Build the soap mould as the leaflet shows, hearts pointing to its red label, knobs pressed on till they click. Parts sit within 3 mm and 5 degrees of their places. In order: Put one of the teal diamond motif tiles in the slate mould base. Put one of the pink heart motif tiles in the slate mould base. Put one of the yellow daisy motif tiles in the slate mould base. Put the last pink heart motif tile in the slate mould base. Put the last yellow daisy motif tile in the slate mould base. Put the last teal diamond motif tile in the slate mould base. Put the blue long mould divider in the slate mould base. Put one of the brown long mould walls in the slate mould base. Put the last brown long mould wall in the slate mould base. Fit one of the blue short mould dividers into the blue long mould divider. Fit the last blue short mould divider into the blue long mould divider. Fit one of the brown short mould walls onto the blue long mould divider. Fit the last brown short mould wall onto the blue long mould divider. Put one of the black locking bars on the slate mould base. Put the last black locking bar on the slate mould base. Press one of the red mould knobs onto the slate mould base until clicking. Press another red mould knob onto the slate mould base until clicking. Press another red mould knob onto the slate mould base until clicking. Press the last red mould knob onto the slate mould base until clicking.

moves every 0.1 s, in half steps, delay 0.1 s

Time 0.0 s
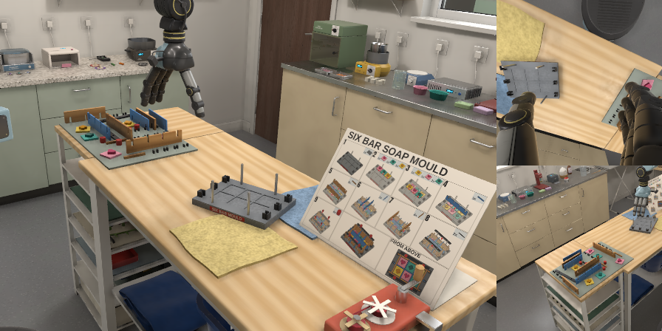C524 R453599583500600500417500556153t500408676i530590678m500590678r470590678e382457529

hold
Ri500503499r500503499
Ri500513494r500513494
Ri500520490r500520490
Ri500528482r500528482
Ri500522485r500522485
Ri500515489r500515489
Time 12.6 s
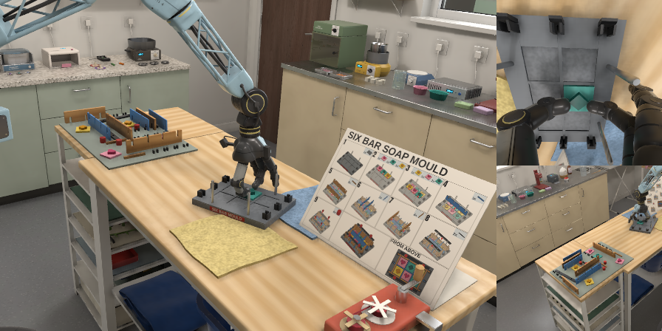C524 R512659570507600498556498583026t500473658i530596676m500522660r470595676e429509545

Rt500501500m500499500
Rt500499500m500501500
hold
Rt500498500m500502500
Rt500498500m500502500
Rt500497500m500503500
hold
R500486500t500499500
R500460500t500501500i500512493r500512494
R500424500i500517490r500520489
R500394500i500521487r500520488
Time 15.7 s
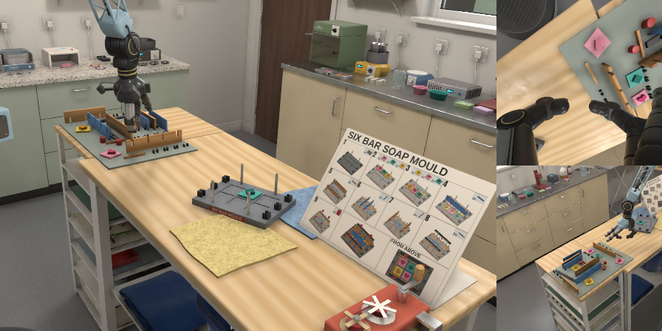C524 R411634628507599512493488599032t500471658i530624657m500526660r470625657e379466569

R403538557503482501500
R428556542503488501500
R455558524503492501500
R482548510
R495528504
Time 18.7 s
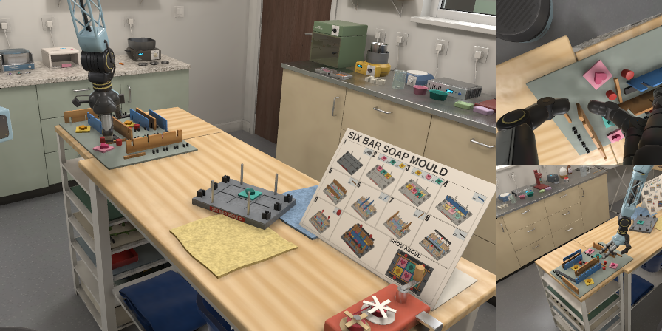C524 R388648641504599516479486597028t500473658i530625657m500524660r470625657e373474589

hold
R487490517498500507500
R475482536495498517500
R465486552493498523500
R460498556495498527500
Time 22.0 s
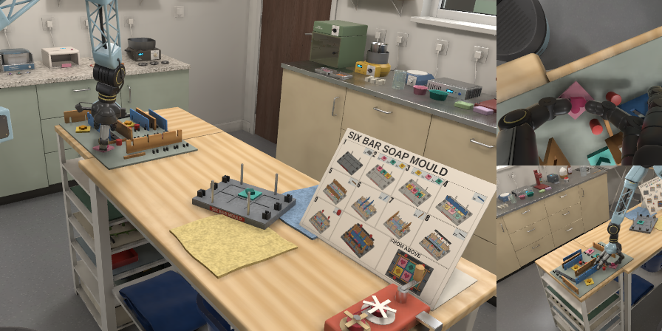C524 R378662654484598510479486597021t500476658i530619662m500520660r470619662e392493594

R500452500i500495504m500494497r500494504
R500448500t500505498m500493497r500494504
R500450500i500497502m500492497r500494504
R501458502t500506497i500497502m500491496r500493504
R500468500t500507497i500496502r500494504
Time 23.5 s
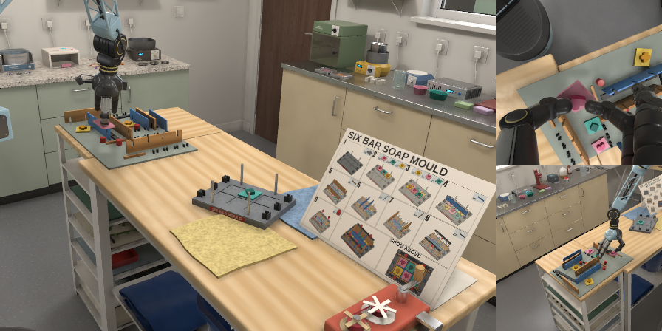C524 R383636651485598510479487597020t500476658i530600675m500519660r470596676e387476578

R600474435497500492500
R605490432497500491500
R607498431499500490500i500498501
R607500431499500490500e527498455
R607500431497500491500e525502457
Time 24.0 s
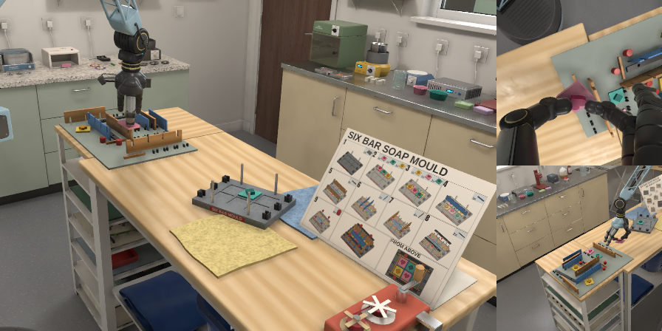C524 R410631634492599509478489597020t500476658i530600674m500519660r470595676e390471564

R607500431497500491500e521502463
R606500433498500488500e519504464
R605498432498500488500e522504465
R607500429497500491500
R607500431497500491500
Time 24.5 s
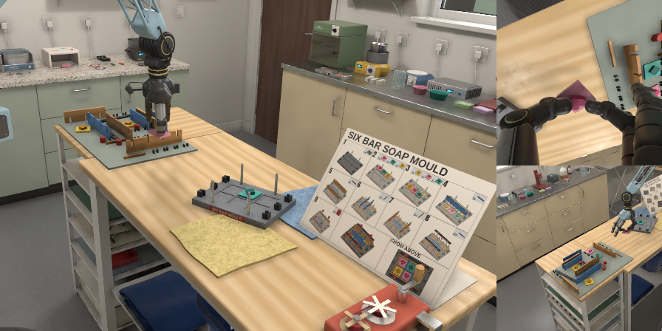C524 R439631616501600507477493597020t500476658i530599675m500519660r470595676e397472553

R606500433498500488500
R605500432498500488500
R605500432498500488500
R607500431498500488500
R607500431498500488500
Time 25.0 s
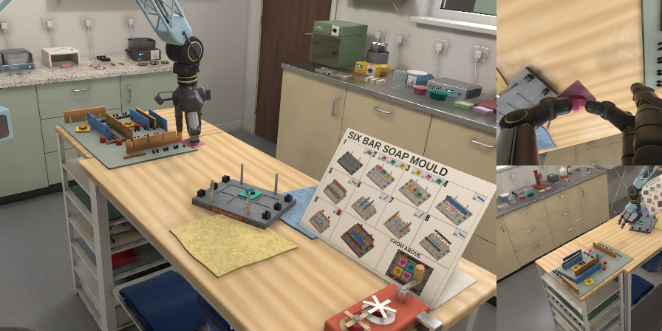C524 R467631599510599506476497597020t500476658i530599675m500519660r470595676e405476543

R603504432499500490500
R600508435499500490500
R588512444
R571518454498500494500
R546522469
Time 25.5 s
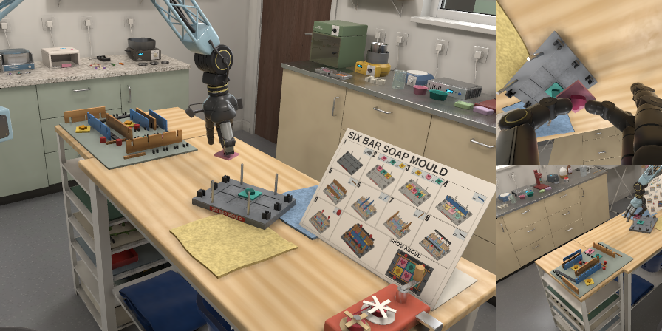C524 R493633582516599505475500597020t500476658i530599675m500519660r470595676e413483535

R524522485
R507512495
hold
hold
hold
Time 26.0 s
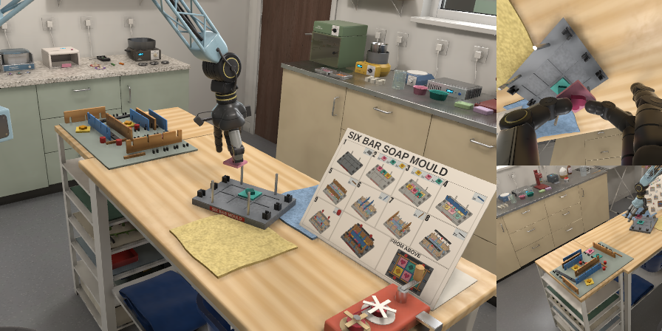C524 R498636579518598504475500597020t500476658i530599675m500519660r470595676e417487533

R498522501
R496546501499500498500
R496562501
R497566499
R499564498
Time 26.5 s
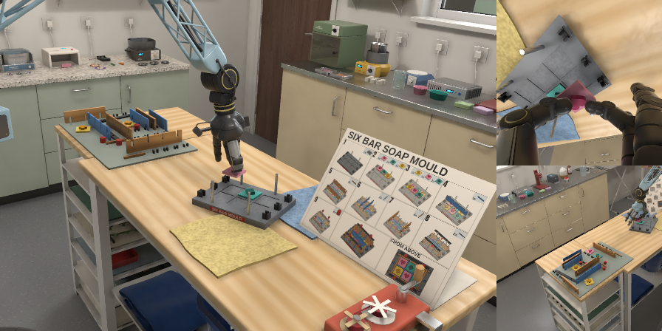C524 R498646579518598504475501597020t500476658i530599675m500519660r470595676e420491536

R499560498
R501542502
R500526500t500509495i500499500m500488495
R501514497
R499512498
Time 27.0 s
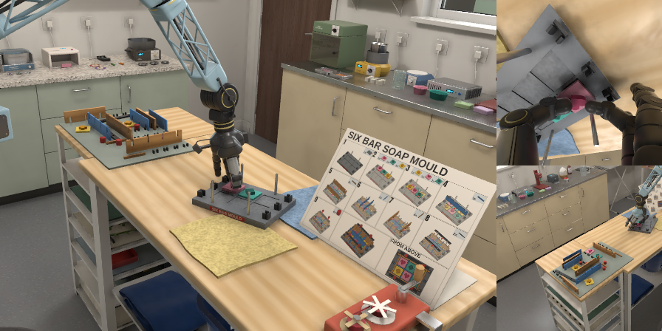C524 R498658579518598504476501597020t500476658i530598675m500520660r470595676e425499540

R500508500i500498501
hold
hold
R500500500
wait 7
Rt500506497i500499500m500491497
Rt500502499i500499500m500497499
Rt500499500i500501500m500501500
R500500500i500501500
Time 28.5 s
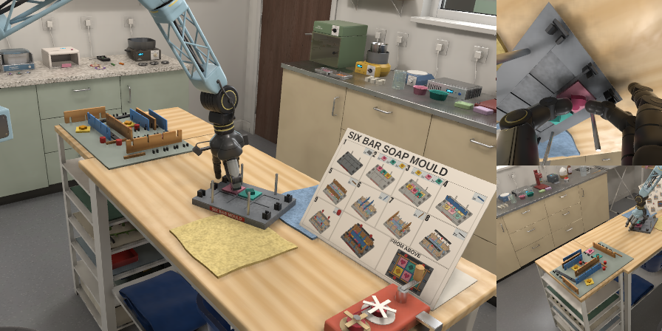C524 R498659579519598504476501597021t500476658i530596676m500520661r470595676e425500540

Rt500498500m500502500
Rm500502500
Rt500498500i500510494m500503500r500511494
Rt500499500i500516491r500517491
R500494500i500517490r500517491
R500472500i500516489r500515490
R500444500i500513490r500514490
R500410500t500501500i500511491m500500499r500511491
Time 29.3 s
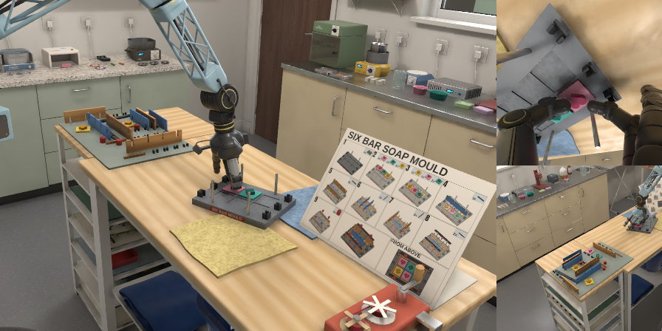C524 R498657579519598504476501597026t500474658i530613666m500523661r470613666e425499539

R495392504r500507494
R479408518501502502500r500502498
R457440534501506502500
R430468560501516502500r500503497
R408482576501528502500r500505496
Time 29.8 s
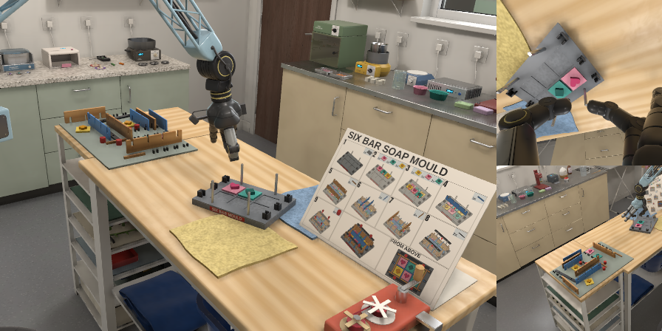C524 R494635582519598504477500597025t500475658i530624658m500523660r470621661e414484537

R399492582501536502500
R402498578501542504500
R407500575501544504500
R407500575501544504500
R408498576503544501500
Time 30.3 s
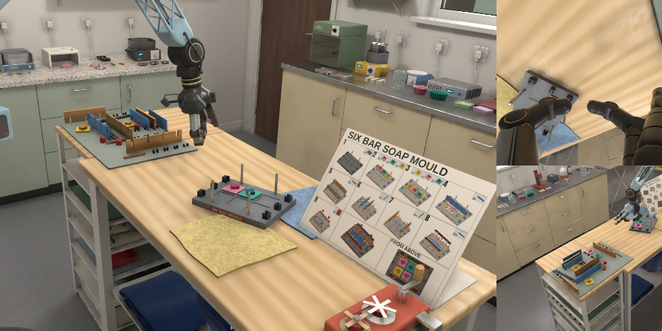C524 R469633602518598500511498599025t500475658i530624657m500523660r470623659e399476559

R407500575503544501500
R405500575503544501500
R404500576503544501500
R404498578503544501500
R404498578503546501500e437500558
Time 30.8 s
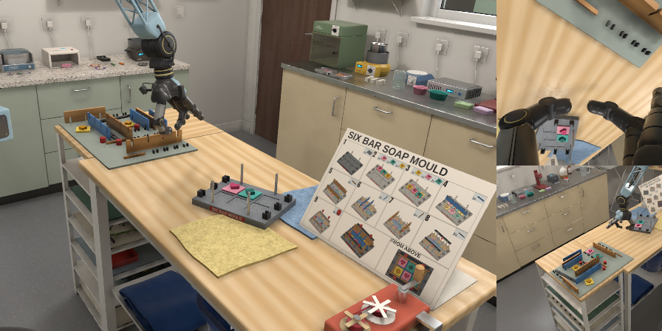C524 R444633621516599496550495587025t500475658i530624657m500523660r470623658e382473579

R402500578504546501500
R400500579504546501500
R401500581504548499500
R400500584504548499500
R398500584504548499500
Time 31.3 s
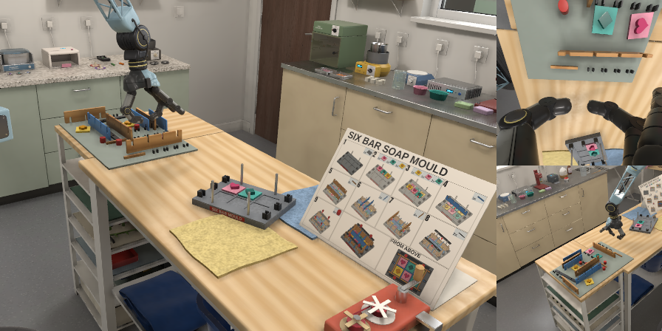C524 R418633642513599494582493557025t500475658i530624657m500523660r470623658e363473594

R395500583504548499500
R395500583503550497500
R396500585503550497500
R396500585503548497500
R397502582503548497500
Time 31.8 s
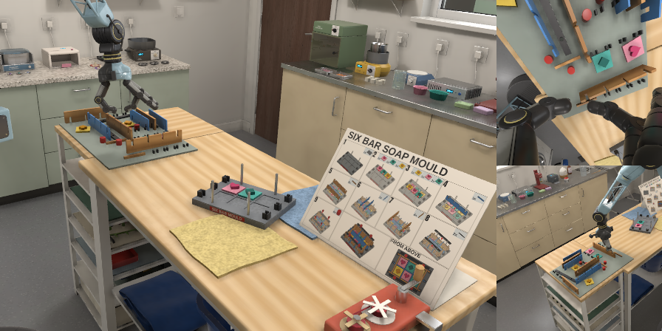C524 R390633664511599491598490515025t500475658i530624657m500523660r470623658e341477608

R397502582503548497500
R396502585503550497500
R397506582503548497500e431540539
R400520579501544496500e436550541
R409536574501538497500
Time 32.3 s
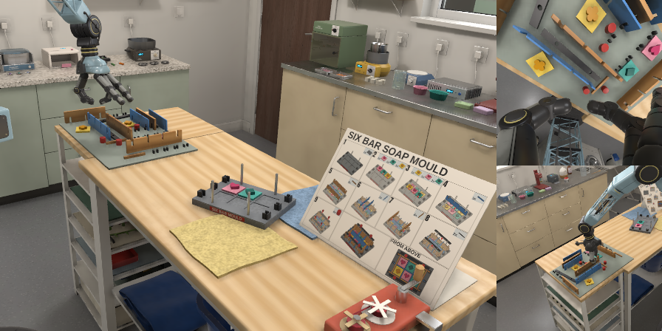C524 R363633686509599488594487470025t500475658i530624657m500523660r470623658e321486618

R429554557501526497500
R454562537502514499500
R479556518502506499500
R494540506503502501500
R500520500
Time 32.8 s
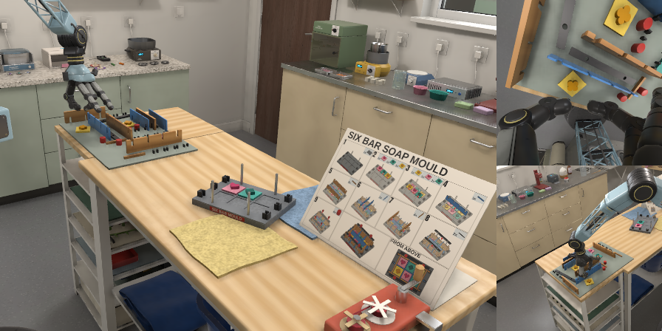C524 R346646699509599486585485450025t500475658i530624657m500523660r470623658e310501628

hold
hold
hold
R498520501t500499500m500501500
R498540501
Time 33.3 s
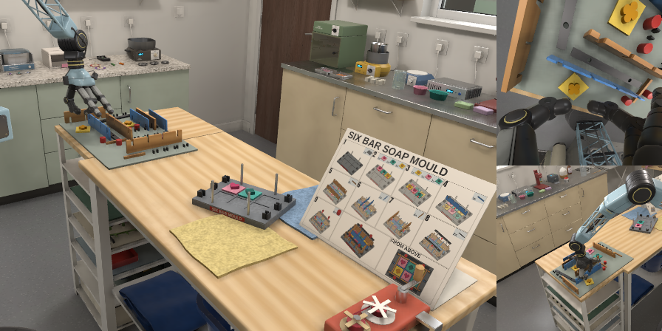C524 R346649699508599487585486450025t500475658i530624657m500523660r470623658e311502629

R498554501
R500552500
R501544497
R500532500
R500516500
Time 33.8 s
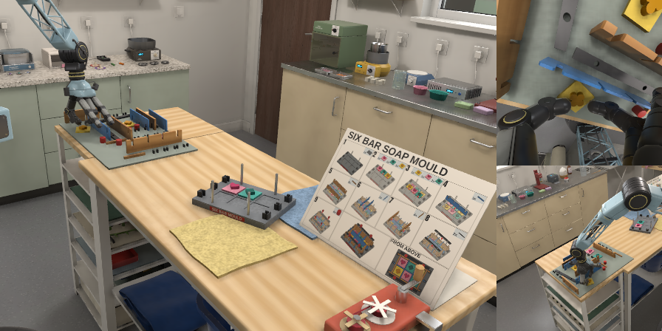C524 R346661699508599487585486450027t500474658i530624657m500524660r470623658e311510633

hold
Rt500499500
hold
Rt500500499m500498500r500501499
Rt500501500m500495500
Rt500500501
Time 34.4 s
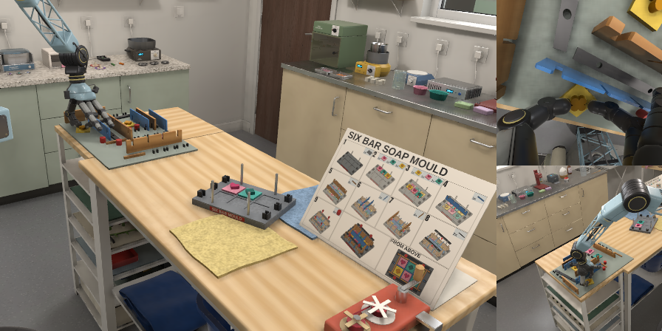C524 R346663699508599487585486450027t500474658i530624657m500524660r470623658e311511634

Rt500500501m500495500r500502498
R500500500m500499500
Rt500503499i500498502m500496498r500501499
R500500500t500503498i500495505r500499501
R500490500t500504498i500494505m500495497r500498502
R500478500r500498502
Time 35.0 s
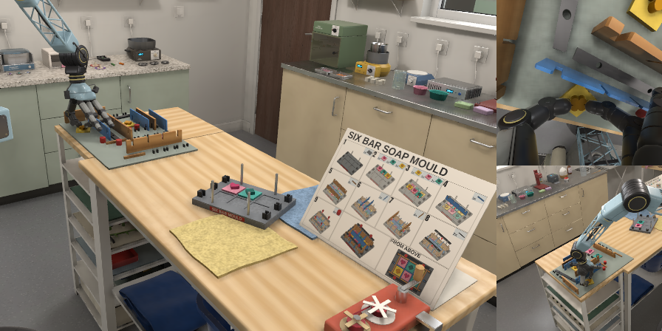C524 R346663699508599487585486450021t500475658i530623659m500520660r470621660e311511634

R500462500r500498502
R500452500t500504499i500501499m500495498r500497502
R500450500i500501499m500494498r500497503
R500452500t500505498i500501499m500493497r500497503
R499458498t500505498i500501500m500491496r500493505
